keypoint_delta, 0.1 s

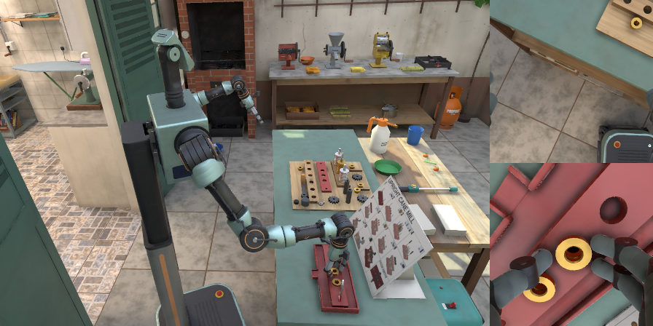R 309 1053 873, 1 100 2, 76 -2 65, 33, tips 0 -25 144, 12 24 146, -12 25 146. L 37 790 1741, 42 90 14, 33 0 -94, 126, tips 0 75 145, 12 -74 147, -12 -74 147. Base. Camera 1100, -2 53 85, 100 4 0

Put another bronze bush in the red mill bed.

R501477501496500495502500503t500496501i500502500m500502500 L500500500 B500500500
